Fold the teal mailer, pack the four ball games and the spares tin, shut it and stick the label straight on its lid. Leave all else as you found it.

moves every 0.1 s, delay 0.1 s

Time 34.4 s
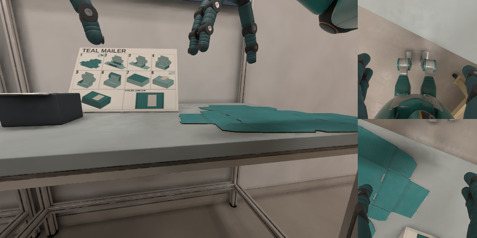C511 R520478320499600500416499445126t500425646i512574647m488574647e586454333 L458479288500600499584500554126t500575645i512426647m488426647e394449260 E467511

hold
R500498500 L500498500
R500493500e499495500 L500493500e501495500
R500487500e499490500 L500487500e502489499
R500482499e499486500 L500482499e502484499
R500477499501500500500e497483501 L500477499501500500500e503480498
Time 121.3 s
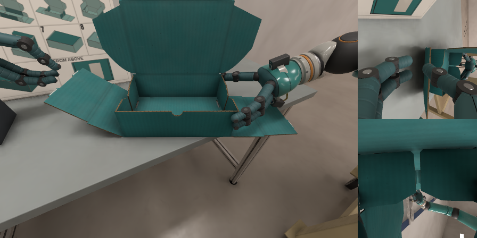C544 R524546323409540497502499400126t500417640i512585639m488587638e608507257 L424534330571561534565424500013t500516645i512485647m488486646e363471243 E500544

Rt500499500
Rt500497499i500498501m500501500 L500502501t500503500i500497500m500497500
Rt500498499i500499500 L499518504500500498500t500511500i500489500m500488500
Rt500499500i500501500 L498538508500500495500t500512500i500487500m500487500
L509537508i500490500
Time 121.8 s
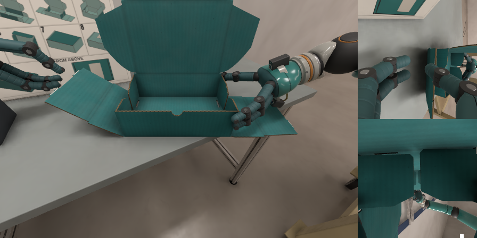C544 R524546323409540497502499400126t500412637i512586639m488589638e607507257 L424539331573560534563423500025t500522645i512480647m488480646e364473243 E500544

Rt500501500 L524521505500499498500
Rt500502501i500499500m500498501 L531498502501498503500t500502500
Ri500499500 L530482500503497507500
L528475499504496510500
L529477498504495510500e503456516
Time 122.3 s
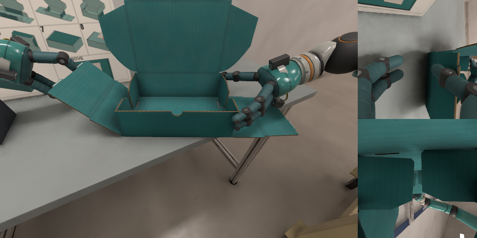C544 R524546323409540497502499400126t500410636i512587638m488590637e608507257 L437542333569561538566425500039t500529645i512472647m488472646e367478248 E500544

L525481499503496508500e506459518
L519487500502497505500e508468516
L516491500502497504500e510472515
L515489500503497504500e511472514
L515493499502498505500
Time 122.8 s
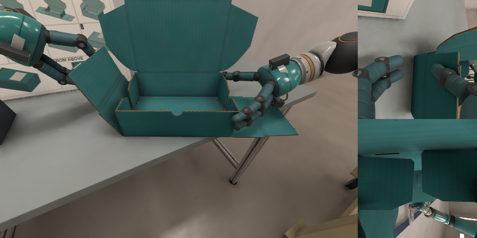C544 R524546323409540497502499400126t500410636i512587638m488590637e608507257 L448534333559566546575434500039t500529645i512472647m488472646e370458256 E500544

L514498499502498504500e507495509
L514498500503498504500e503507505
L514499500503497504500e501515503
L513500500503497504500e501518503
L515500500504497505500
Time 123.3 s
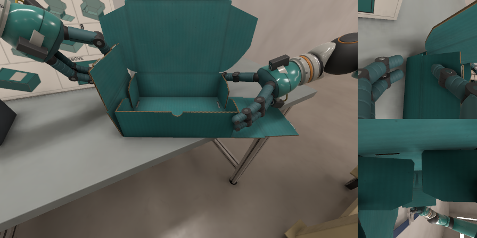C544 R524546323409540497502499400126t500410636i512588638m488590637e607507257 L456532333552568551580440500039t500529645i512472647m488472646e373457261 E500544

Ri500499500 L520507500507495508500
L524513500510493511500t500501501
L521516500511493513500t500502501
L517517500509495515500
L515517501507496517500t500503501
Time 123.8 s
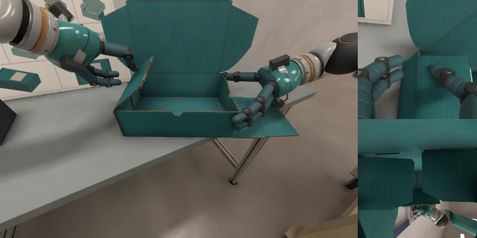C544 R524546323409540498502499400126t500409636i512588637m488590637e608507257 L466537333534567566589455500038t500528645i512472647m488472646e378472266 E500544

L514516501506497518500
L509516500503499519500e530509523
L504517500501500520500e530499523
L502520499501499520500e531501520
L501522499502499518500e529507515
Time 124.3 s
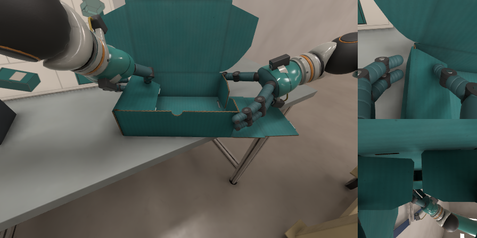C544 R524546323409540498502499400126t500409636i512588637m488590637e608507257 L470544333510568572599486500041t500531646i512472647m488472646e393479278 E500544

L500516499500500512500e518507508
L498507500t500499499e506503503
Lt500498499e501499501
L498502500
Lt500497499
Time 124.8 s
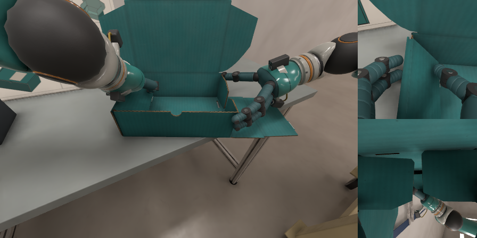C544 R524546323409540497502499400126t500410636i512588637m488590637e607507257 L471549333500568573600499500041t500531646i512472647m488472646e401481282 E500544

hold
hold
Lt500498500
Rt500505503i500496502 L499501500t500501500i500505500m500505500
Rt500513507i500492505m500493504 L498501501
Rt500521509i500486507m500487506 L497502502i500505500
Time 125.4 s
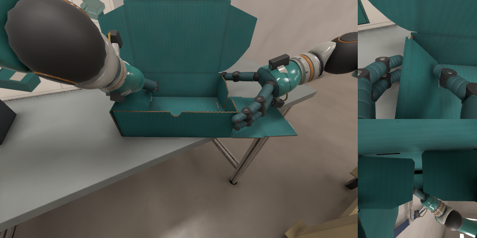C544 R524546323409540497502499400126t500411637i512587638m488590637e607507257 L470549333500568573600500500039t500530645i512474647m488474646e401481282 E500544

Rt500522509i500484507m500484507 L496502502i500505500m500505500
Rt500514506m500487506 L496502502500501500500i500505500
Rt500507503i500490504m500490504 L497502502t500501500i500505500m500505500
Rt500505502i500493503m500492504 L497502502i500505500m500505500
Rt500501500i500499501m500494503 L497502502i500501500m500499500
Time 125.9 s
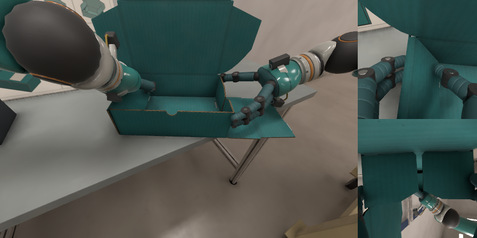C544 R524546323409540497503499400126t500420642i512579642m488586639e607507257 L468550334501568573600499499035t500532645i512480647m488480647e399481281 E500544

Rt500499500i500501501m500495503 L497502503500501500500t500490498i500506498m500505498
Rt500498500i500502500m500496503 L496501503t500479495i500514495m500513495
Rt500499500i500503499 L496502502t500470490i500520491m500520492
Rt500495497i500506497m500501499 L499503501t500478492
Rm500501499 L501503500t500488496i500514495m500514495
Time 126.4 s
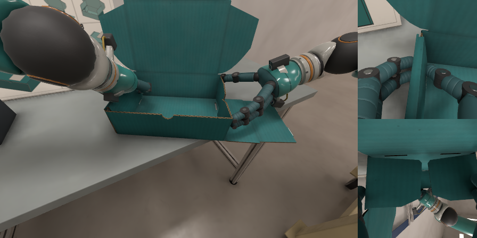C544 R524546323409541497503499400126t500418641i512581642m488585640e607507257 L467551335502568573600500498009t500517642i512491643m488489643e398481280 E500544

R500500500500500500500 L500500500t500492498i500512497m500512497
Lt500491498i500511497
Lt500489496i500511496m500512496
Lt500487496i500511496m500512496
hold
L500501500t500484494i500514494m500514494
R500501500 L500502500t500481491i500516492m500517492
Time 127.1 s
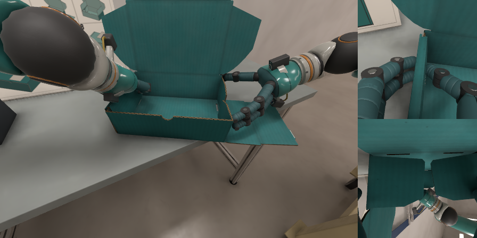C544 R524546323409540497503499400126t500413638i512586639m488586639e607507257 L467551335502568573600499498009t500518644i512493645m488491645e398481280 E500544

R500501501500501500500 L501503499t500478490i500518491m500518491
L501503499500500501500m500518491
Li500516492m500518491
R500501500m500499501 Lt500481491
hold
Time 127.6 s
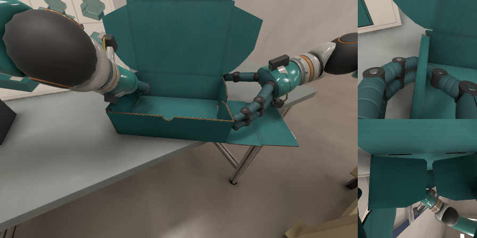C544 R524547323409540498502499400126t500413638i512586639m488587638e607507257 L467551335501568573600500498003t500515642i512495644m488494644e398481280 E500544

Rm500498501
Rm500498501
L502504499t500485494i500512495m500513494e504495504
Rm500498501 L502506499500500499500t500489496i500509497m500511496e509485509
L503509498500500498500t500491497i500508497m500509497e516475514
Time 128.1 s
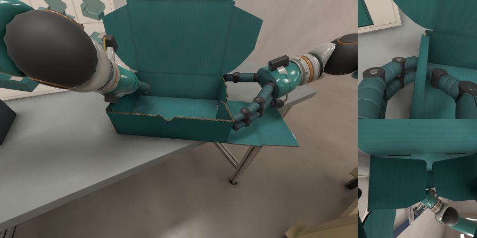C544 R524547323409540498502499400126t500413638i512586639m488586639e607507257 L467551335501567574600500498003t500515643i512495644m488493644e399480281 E500544

L503511499500500498500t500493498m500508497e523469518
L502512499t500495499i500508497m500509496e525472516
L501510499t500496499i500507497e520481511
L501512499t500494498i500506498m500506498e516491507
Rm500500501 L501513499t500495498i500505498e514496506
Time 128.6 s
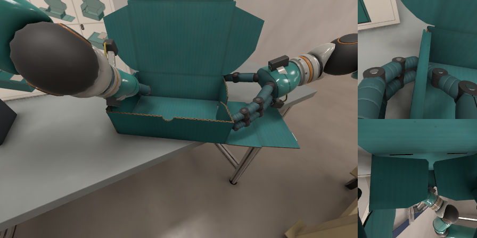C544 R524547323409540498502499400126t500413638i512586639m488585639e607507257 L467553336502567574600499499004t500516643i512494645m488493645e408465288 E500544

Rm500501500 L501514499e514499506
L501515499e515500506
L500516499t500496499e513504504
Li500505498e508510502
Lm500506497
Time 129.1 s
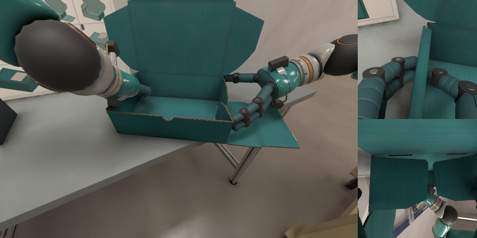C544 R524547323409540498502499400126t500413638i512586639m488586640e607508258 L467554336502569572600499499005t500515643i512493645m488491646e414459290 E500544

L500514500
hold
Rm500499499
hold
Rt500491494i500509494m500509493 L500511500504500500500t500490496i500511495m500512495
R500499502t500486489i500515490m500516490 L500508500503500500500t500481491i500518491m500519491
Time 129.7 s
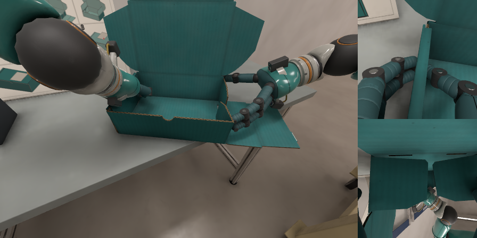C544 R524547323409540498502499400126t500413638i512586639m488586639e607507258 L467554335502570571600499499005t500515643i512493645m488491646e415458291 E500544

L500504500502500500500t500481490
Rt500493493m500508495 L500501500501500500500t500479489i500520490m500521490
R512496500 L501500500
R533492499502499499500
R543487498506498498500 L501500499502499500500
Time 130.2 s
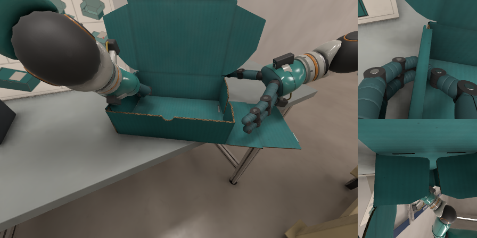C544 R528545323409541498502499400126t500399627i512600630m488600630e609506257 L467553335502571570600499499003t500514643i512495645m488492646e414457290 E500544

R536482497511496497500 L500501498501497500500
R525480496515494496500 L500502497500496500500
R518480496516494495500 L500502497500496500500
R514481496516494495500 L501502497501496500500
R513481496516494495500 L502501497501495500500
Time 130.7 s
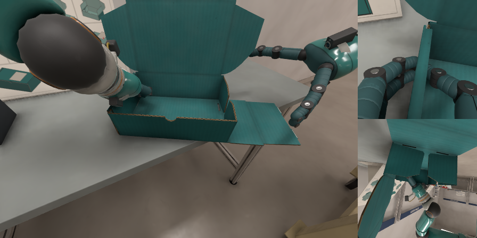C544 R543535321412547501511523403126t500399626i512600630m488600630e619498251 L467553334498571571600499504003t500514643i512495645m488492646e416458290 E500544

R513480496516494495500 L502501496500495500500
R513480496516494495500 L501502497500496500500
R510485497513495496500 L500502497500497499500
R505493499
hold
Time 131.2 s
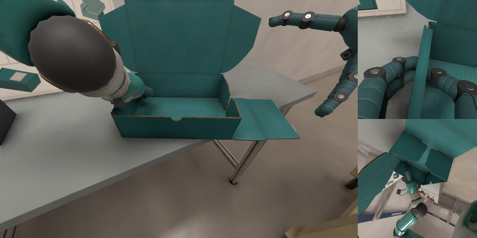C544 R550525320416554507523547415126t500399626i512600630m488600630e625491246 L467554332493571570599499511003t500514643i512495645m488492646e418459291 E500544

hold
R500501500500500500500
Rt500501502i500499501m500500501 L500501500501500500500
Rt500507507i500493506m500493506
Rt500516514i500484512m500483512
Rt500522516i500477515m500476515
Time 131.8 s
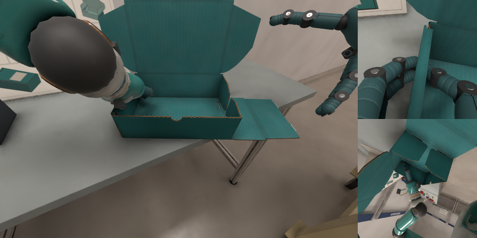C544 R550525320416554507523547415126t500401628i512599631m488600631e625491246 L467554332493571571599499511003t500514643i512495645m488492646e418460291 E500544

Rt500520513i500479512m500480512
hold
Rm500494503
Ri500498501
hold
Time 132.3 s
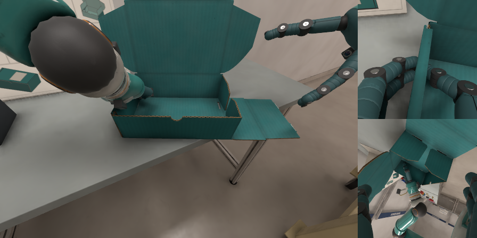C544 R550525320416554507523547415126t500425646i512574647m488575647e625491246 L467554332493571570599499511003t500514643i512495645m488492646e418460291 E500544

B500501500
B500505500
B500510500
Lt500481491i500517492m500519491 B501515501
Lt500487494i500513494m500515493 B501520501
Lt500484493i500515493m500517492 B501525501
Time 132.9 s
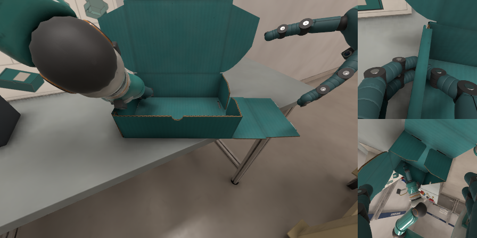C544 R550525320416554507523547415126t500425646i512574647m488574647e625491246 L467554332492571570599499512003t500514643i512494645m488492646e418460291 E500544

Lt500486494i500513494m500515493 B501529501
Lt500483493i500515493m500517492 B501532501
Lt500481490i500517491m500519490 B501534501
Lt500478489i500519490m500521489 B501535501
B502536501
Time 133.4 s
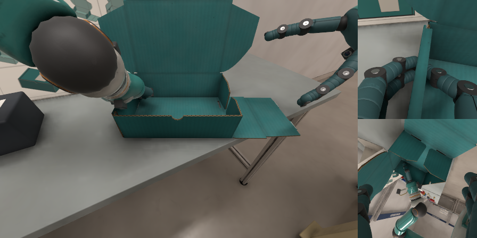C544 R550525320416554507523547415126t500425646i512574647m488574647e625491246 L467554332492571570599499512003t500514643i512495646m488493646e418460291 E500544

Lm500520489 B502537501
Lt500481490i500517491m500518490 B501536501
Lt500480490m500519490 B501534501
Lt500478489i500518490m500520489 B501532501
B501529501
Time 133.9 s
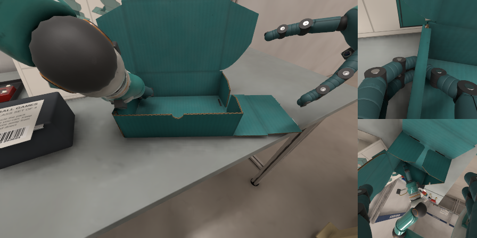C544 R550525320416554507523547415126t500425646i512574647m488574647e626491246 L467554332493571570599499512003t500514643i512495646m488493646e418460291 E500544

B501526501
B501522500
B501518500
B500512500
B500507501
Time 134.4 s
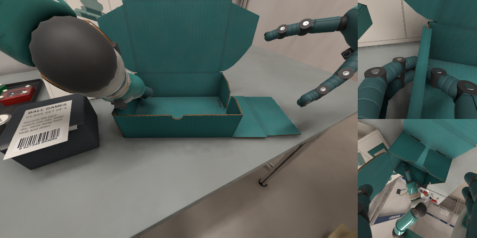C544 R550525320416554507523547415126t500425646i512574647m488574647e626491246 L467554332493571570599499512003t500514643i512495646m488493646e418460291 E500544

hold
hold
hold
hold
hold
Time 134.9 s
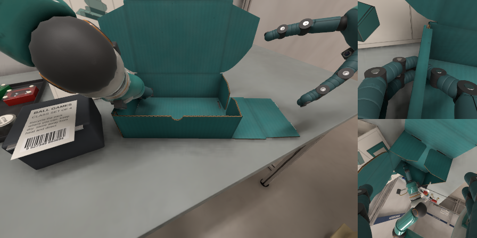C544 R550525320416554507523547415126t500425646i512574647m488574647e625491246 L467554332492571570599499512003t500514643i512495646m488493646e418460291 E500544

R507502503507498498500t500506500i500493500m500493500 L500499500500500500500
R514504506513495496500t500511500i500488500m500488500 L500499500500500499500
R517504506516494495500t500511499 L500498500
R516504506516494495500t500509499i500490499m500490499 L500498500
R516505506516494495500t500507499i500490499m500490499 L501497500500500499500
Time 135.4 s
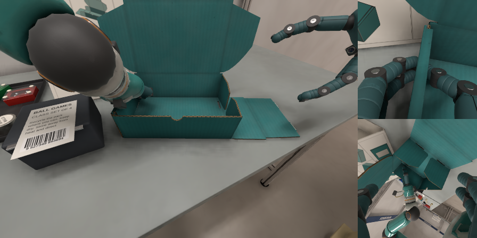C544 R555527322418556510530558425111t500435646i512563647m488563647e626491244 L467553332493571570599499512003t500514643i512495646m488493646e417459291 E500544

R516505507516494495500t500506500i500489500m500489500 L501497500500500498500
R516505507516494495500t500506500i500488500m500489500
R516505506516495495500t500506500i500488500m500488500 L500498500
R516505506516495496500t500507500i500488500m500488500 L500498500500500499500
R517505506516494496500t500508500i500488500m500488500 L500498500
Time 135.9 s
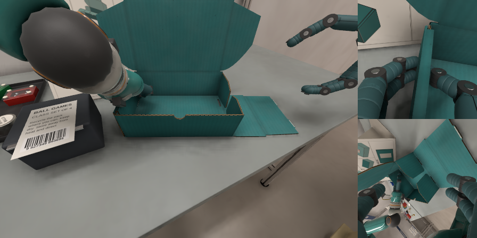C544 R564529325422559519544574449086t500445646i512547647m488548647e627492241 L467552332494571570599497512003t500514643i512495645m488493646e417459291 E500544

R516505506516494495500t500509500i500488500m500488500 L500498500500500499500
R516505506516494495500t500509500i500488500m500488500 L500498500500500498500
R516505506516494495500t500509500i500495500m500495500 L500498500
R517505507516495495500t500509500i500495500m500495500 L500499500
R517505507517495495500t500512500m500497500 L500498500500500499500
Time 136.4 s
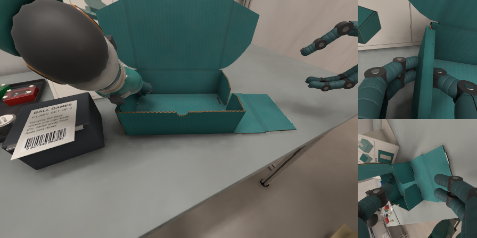C544 R573532329424559528555581478057t500458646i512531647m488531647e627494238 L467551332495571570599495512003t500515644i512495645m488493646e415458290 E500544

R516506506515495496500t500501500i500499500m500498500 L500497500
R509510503509496498500t500507499i500492499m500492499 L501492500500500497500
R503514501t500504500i500499500m500499500 L502487500500500496500
R500515500 L503485500500500496500
R500516500t500504499i500499499m500499499 L503484500500500495500
